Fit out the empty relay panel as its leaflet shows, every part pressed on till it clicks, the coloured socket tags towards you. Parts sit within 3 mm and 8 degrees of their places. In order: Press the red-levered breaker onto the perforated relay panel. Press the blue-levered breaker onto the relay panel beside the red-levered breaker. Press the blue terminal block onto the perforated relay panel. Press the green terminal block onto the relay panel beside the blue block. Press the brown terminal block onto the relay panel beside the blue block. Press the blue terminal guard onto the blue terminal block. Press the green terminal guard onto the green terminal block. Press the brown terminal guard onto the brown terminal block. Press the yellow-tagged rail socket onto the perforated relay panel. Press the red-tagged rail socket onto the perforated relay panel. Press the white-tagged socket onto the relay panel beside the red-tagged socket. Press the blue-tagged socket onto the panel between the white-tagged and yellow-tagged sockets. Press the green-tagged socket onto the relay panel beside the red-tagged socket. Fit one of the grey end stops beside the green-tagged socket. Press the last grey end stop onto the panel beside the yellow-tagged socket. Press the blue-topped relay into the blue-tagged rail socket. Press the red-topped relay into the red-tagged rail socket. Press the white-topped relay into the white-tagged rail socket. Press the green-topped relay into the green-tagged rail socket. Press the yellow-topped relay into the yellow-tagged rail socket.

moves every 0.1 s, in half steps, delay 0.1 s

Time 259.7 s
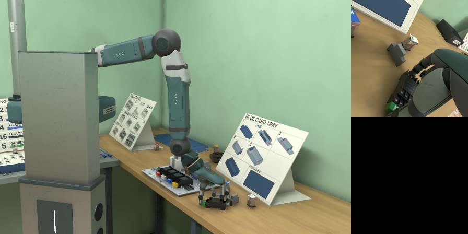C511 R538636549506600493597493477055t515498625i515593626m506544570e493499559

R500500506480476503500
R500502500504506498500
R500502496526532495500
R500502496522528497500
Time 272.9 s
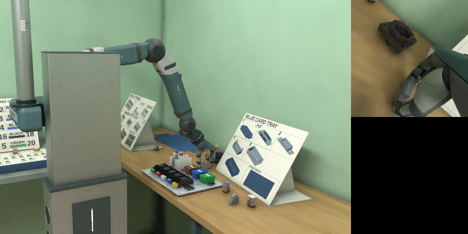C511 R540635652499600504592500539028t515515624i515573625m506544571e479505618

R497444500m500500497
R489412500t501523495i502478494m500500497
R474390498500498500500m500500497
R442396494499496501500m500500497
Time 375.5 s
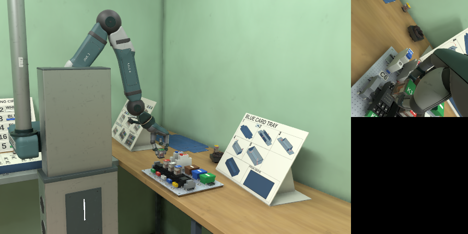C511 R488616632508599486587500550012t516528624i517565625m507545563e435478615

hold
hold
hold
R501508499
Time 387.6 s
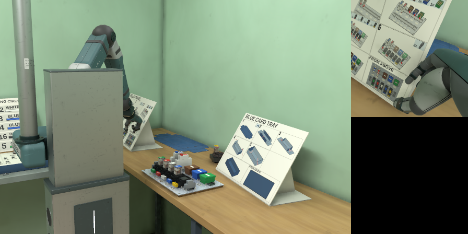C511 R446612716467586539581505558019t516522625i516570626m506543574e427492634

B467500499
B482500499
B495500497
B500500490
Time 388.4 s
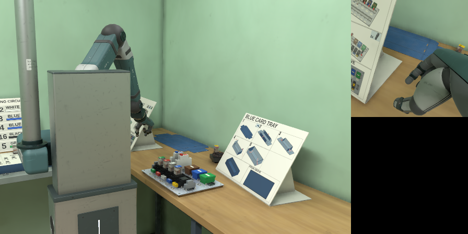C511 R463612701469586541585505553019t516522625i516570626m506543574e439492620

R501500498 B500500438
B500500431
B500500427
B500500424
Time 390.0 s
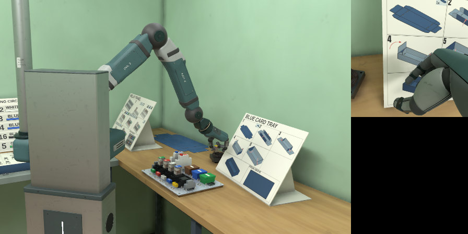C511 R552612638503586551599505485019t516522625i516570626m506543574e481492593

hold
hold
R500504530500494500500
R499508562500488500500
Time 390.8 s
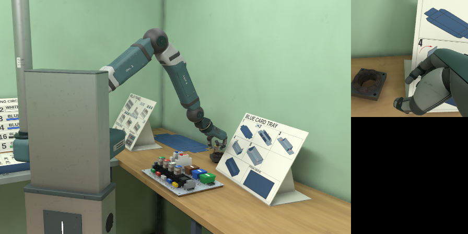C511 R551615657497586551600505496019t516522625i516570626m506543574e482497601

R524508628500486500500
R530508626502486500500
R529508622502488498500
R525506614502490498500
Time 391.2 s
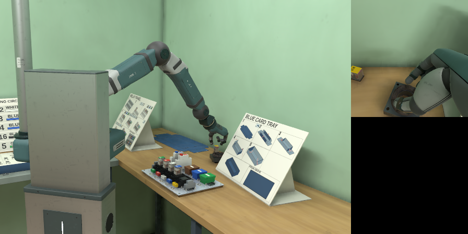C511 R556617684491586550600506507019t516522625i516570626m506543574e484510613

R521504600502492500500
R515504584500492500500
R511504564502494498500
R509502546502496498500
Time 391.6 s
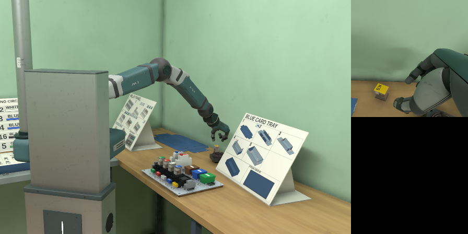C511 R561618706487586549599506515019t516522625i516570626m506543574e485526622

R504500526
hold
hold
hold
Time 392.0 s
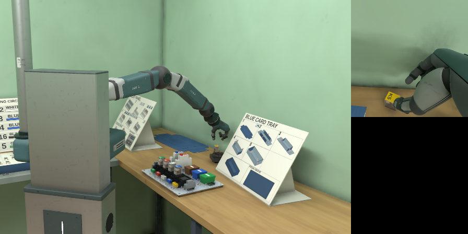C511 R561619713487586549598506517019t516522625i516570626m506543574e485532624

R470494498502498500500
R436486495502496500500
R404476489502492500500
R384474483502490500500
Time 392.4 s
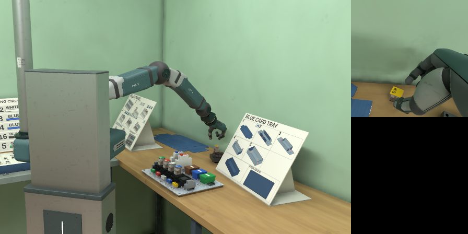C511 R555617712486586550598505518019t516522625i516570626m506543574e483525624

R374474480502490502500
R370472478502490502500
R368468478504488502500
R368468480504488502500
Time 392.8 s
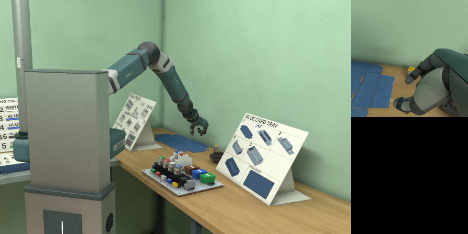C511 R529611708483584551597504525019t516522625i516570626m506543574e472506621

R368466486504486502500
R368462494504484504500
R368458502504484504500
R374458508504484504500
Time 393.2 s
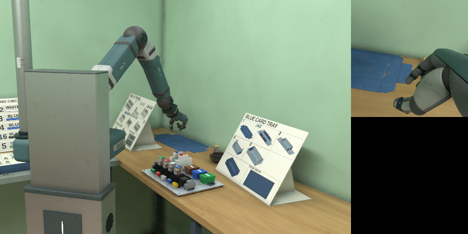C511 R501604704477582552594504534019t516522625i516570626m506543574e459492617

R392464507504484504500
R412472507502488502500
R446484505500492502500
R478494504
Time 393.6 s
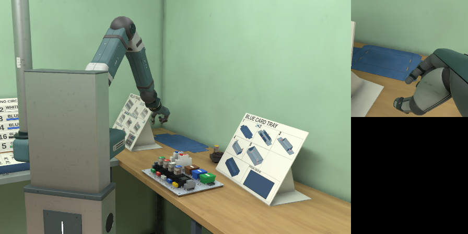C511 R479596704471580552590504544019t516522625i516570626m506543574e448484613

hold
hold
hold
hold
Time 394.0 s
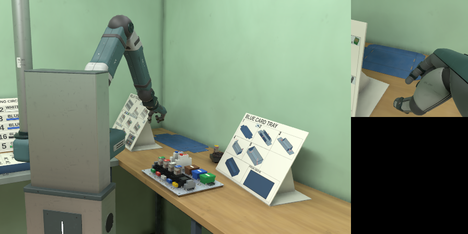C511 R476595704469580551589505546019t516522625i516570626m506543574e447483613

R498500500 B500500502
B500500510
B500500522
R498500502 B500500534
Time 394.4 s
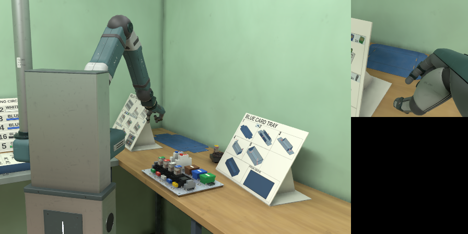C511 R473595705468580550588505547019t516522625i516570626m506543574e446483613

B500500545
R498500500 B500500554
R498500500500500500500 B500500562
B500500569
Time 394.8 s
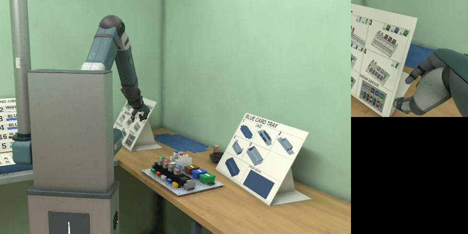C511 R450595711461580545580505560019t516522625i516570626m506543574e438483616

B500500574
B500500576
B500500577
B500500577
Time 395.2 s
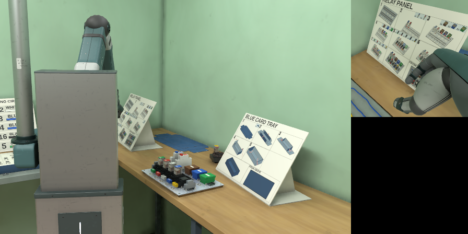C511 R413595713452580535565505576019t516522625i516570626m506543574e423483617

R498498499 B500500575
B500500571
R500500500 B500500565
B500500557
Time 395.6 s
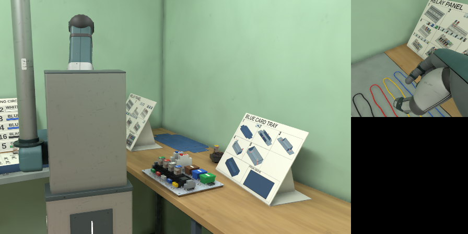C511 R377595707445580524546505589019t516522625i516570626m506543574e408483615

B500500548
R501500498 B500500538
R503500500 B500500527
B500500515
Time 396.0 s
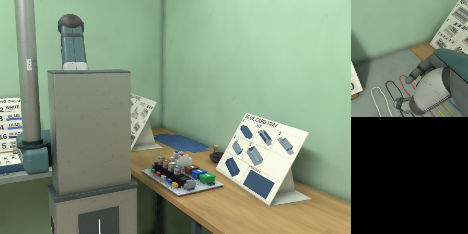C511 R357595699443580516534505594019t516522625i516570626m506543574e398483612

R501500501 B497500505
B486500500
R501498499 B471500499
B459500499
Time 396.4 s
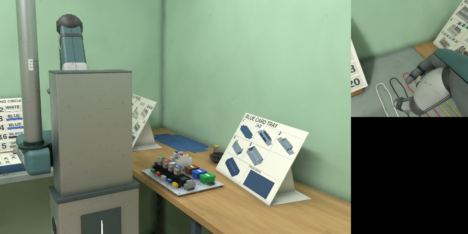C511 R356596695443581515532505594019t516522625i516570626m506543574e398483610

B455500498
B460500498
B473500499
R497502503500500500500
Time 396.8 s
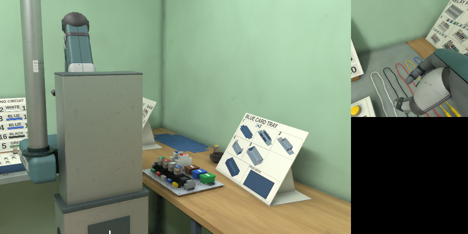C511 R366595679443580516533505594019t516522625i516570626m506543574e407483595

B499500496
B501500488
B500500480
R504498498 B500500473
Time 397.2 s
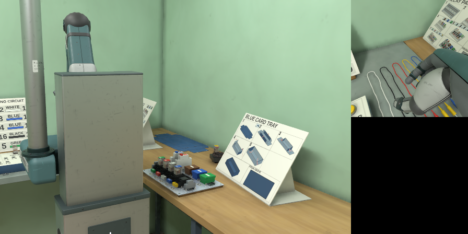C511 R370595680443580517535505594019t516522625i516570626m506543574e410483593

B500500466
B500500459
B500500453
R503498500 B500500447
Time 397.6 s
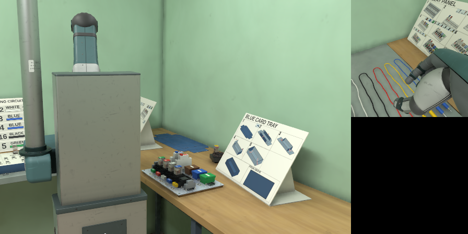C511 R387595686445580523545505589019t516522625i516570626m506543574e416483595

B500500441
B500500436
B500500432
B500500428
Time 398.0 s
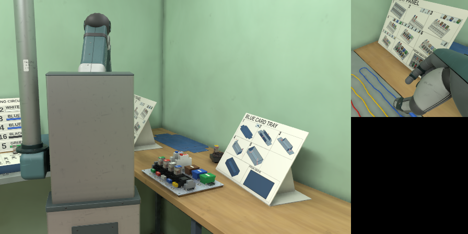C511 R416595693450580533561505579019t516522625i516570626m506543574e428483597

R502500501 B500500424
B500500422
B500500419
B500500417
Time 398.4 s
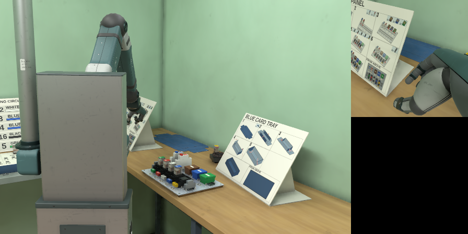C511 R454595693460580543577505563019t516522625i516570626m506543574e443483597

B500500417
B500500416
B500500416
B500500418
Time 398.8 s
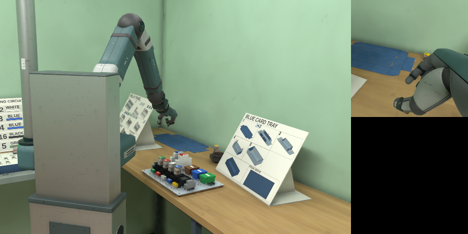C511 R495595682472580552591505542019t516522625i516570626m506543574e459483593

B500500420
B500500423
B500500425
B500500429
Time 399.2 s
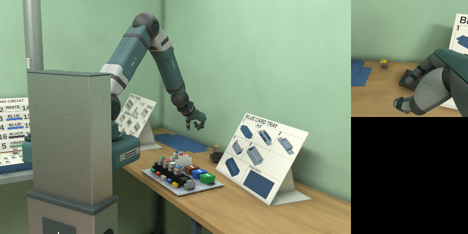C511 R529595664485580558598505519019t516522625i516570626m506543574e474483585

B500500433
B500500439
B500500444
R500500500 B500500450
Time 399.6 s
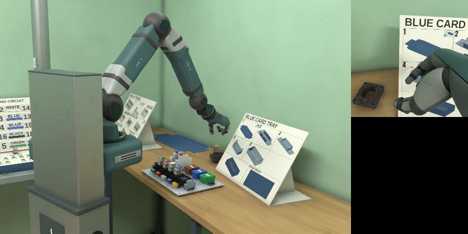C511 R553595642497580559600505499019t516522625i516570626m506543574e484483576

B500500455
B500500462
B500500469
R498500501 B500500476
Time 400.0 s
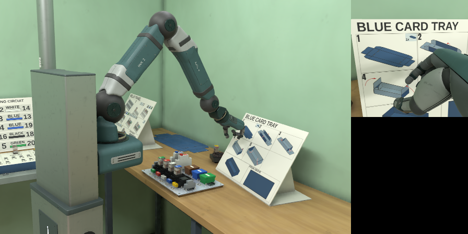C511 R567595626504580559599505486019t516522625i516570626m506543574e490483569

B500500484
R498500501 B500500492
hold
hold
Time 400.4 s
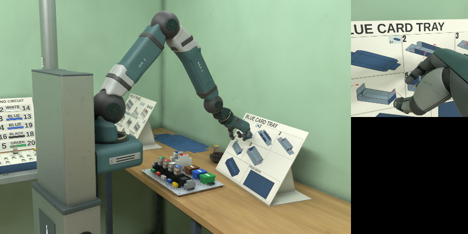C511 R570595621507580559598505482019t516522625i516570626m506543574e492483566

hold
R491508527502496499500
R479518557503490500500
R467528584504486499500
R456530603507484499500
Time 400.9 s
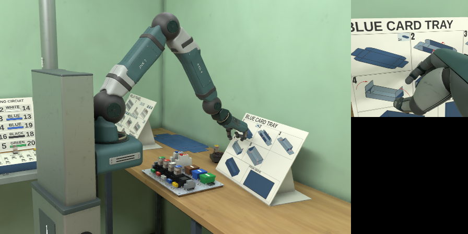C511 R568597627505580560599505486019t516522625i516570626m506543574e492485569

R443534608507482499500
R431536607507480499500
R421536600507480499500
R420536596507482499500
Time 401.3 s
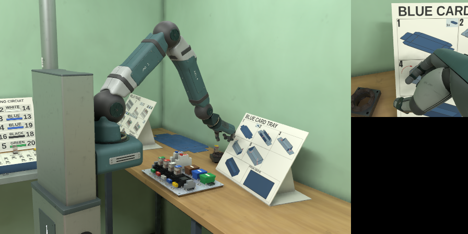C511 R556604649497577564600505499019t516522625i516570626m506543574e492492581

R442536604507484502500
R472536616504486502500
R507532622503490500500
R532528622503494500500
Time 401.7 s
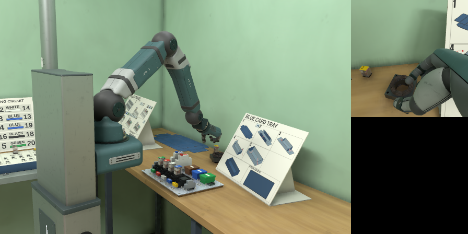C511 R545612672488574566599505512019t516522625i516570626m506543574e491501593

R549522614503496500500
R553520603
R552516586502498499500
R548512571
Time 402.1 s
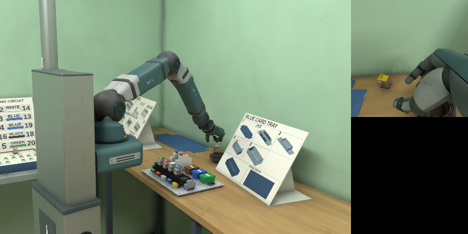C511 R553618697485574566599506516019t516522625i516570626m506543574e494520603

R540508555
R531504539
R518502519
R508500504
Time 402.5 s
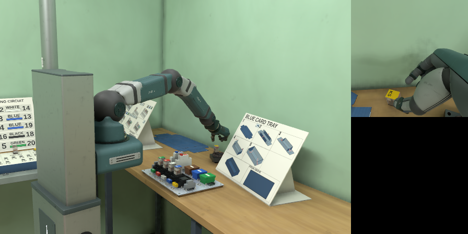C511 R561620710484573566598506517019t516522625i516570626m506543574e496536608

hold
hold
hold
hold
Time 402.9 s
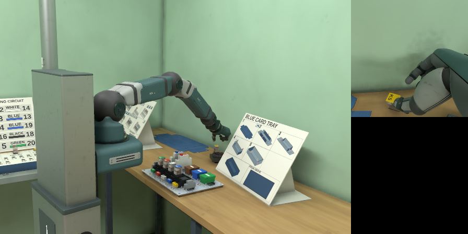C511 R562620711485573566598505517019t516522625i516570626m506543574e497537608

R498504494512502496500t499502500i499498500
R496510488523504490500
R495510487524504489500
R495506491521504491500i500499500
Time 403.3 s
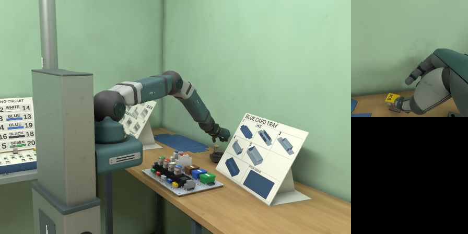C511 R561621709489567574599499515017t515524625i515569626m506543574e497536607

R496504495513502495500
hold
R500500500
hold
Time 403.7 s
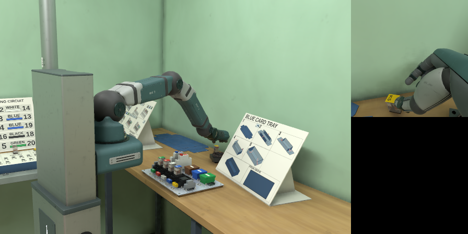C511 R561622709492561579599494514017t515524625i515569626m506543574e497537607

R500502503
R498510527500498500500
R495522549500496500500
R494536548500496500500
R496542531500498500500
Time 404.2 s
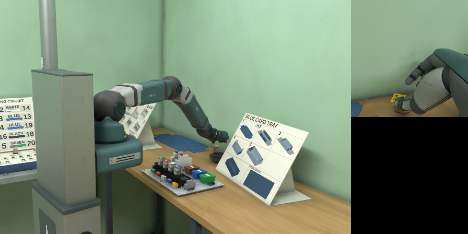C511 R560624714491561579599495515017t515524625i515569626m506543574e496544609

R500540513
R500534503500500500500
R500520500
hold
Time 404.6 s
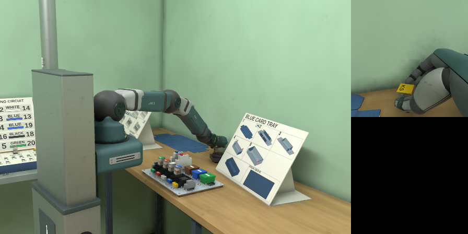C511 R560633718490561579598495517017t515524625i515569626m506543574e495556610

hold
hold
Rt500506500i500493500
hold
Rt500506500
